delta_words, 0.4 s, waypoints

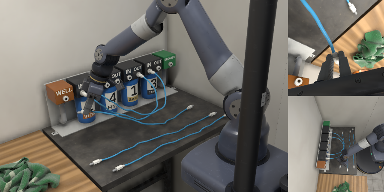R -234 575 1099, -41 91 -5, 13 0 -99, 14. Base. Camera 1557, -2 43 90, 100 4 0

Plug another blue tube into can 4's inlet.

R right 26 up 38 away 55 cw 18 close 14 B500500500
